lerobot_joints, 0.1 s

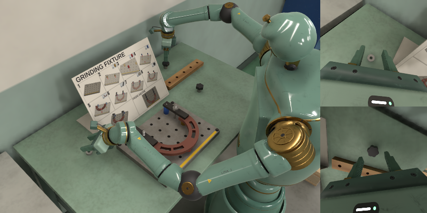R joints 110 57 -119 67 130 -90 -151, 545 -482 80, -1 -1 -100, 8 -100 1, 58. L joints 59 17 -43 70 34 -64 -130, 739 160 64, 79 -8 -61, -10 -100 0, 48. Torso joints 305. Base. Camera 351 804 960, 12 -71 -70, -98 -20 3
{"right_j1.pos": 109.7, "right_j2.pos": 56.6, "right_j3.pos": -118.7, "right_j4.pos": 67.2, "right_j5.pos": 129.7, "right_j6.pos": -89.9, "right_j7.pos": -150.6, "right_grip.pos": 53, "left_j1.pos": 58.7, "left_j2.pos": 16.5, "left_j3.pos": -43.4, "left_j4.pos": 69.8, "left_j5.pos": 33.8, "left_j6.pos": -64.1, "left_j7.pos": -130.4, "left_grip.pos": 44, "t1.pos": 305.0, "forward.pos": 0.0, "left.pos": 0.0, "turn_left.pos": 0.0}

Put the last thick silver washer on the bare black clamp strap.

{"right_j1.pos": 109.6, "right_j2.pos": 56.5, "right_j3.pos": -118.7, "right_j4.pos": 67.2, "right_j5.pos": 129.7, "right_j6.pos": -89.9, "right_j7.pos": -150.6, "right_grip.pos": 53, "left_j1.pos": 58.0, "left_j2.pos": 16.3, "left_j3.pos": -44.0, "left_j4.pos": 68.5, "left_j5.pos": 32.5, "left_j6.pos": -61.8, "left_j7.pos": -130.5, "left_grip.pos": 44, "t1.pos": 305.0, "forward.pos": 0.1, "left.pos": -0.3, "turn_left.pos": 0.0}
